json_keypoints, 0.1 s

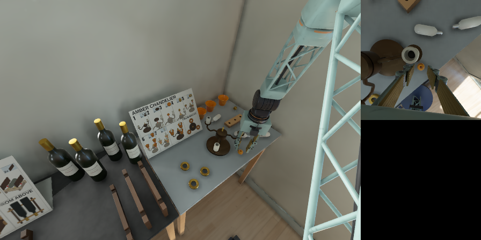R 663 30 60, 0 0 -100, 0 -100 0, 48. Base. Camera 59 233 780, 69 20 -69, 28 -96 0
{"arm": {"points": [662.5, 29.4, 180.4, 662.5, 63.5, 60.5, 662.7, -4.4, 60.4]}, "base": [0.0, 0.0, 0.000]}

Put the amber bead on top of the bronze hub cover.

{"arm": {"points": [662.5, 29.6, 177.6, 662.6, 63.5, 57.6, 662.8, -4.3, 57.6]}}
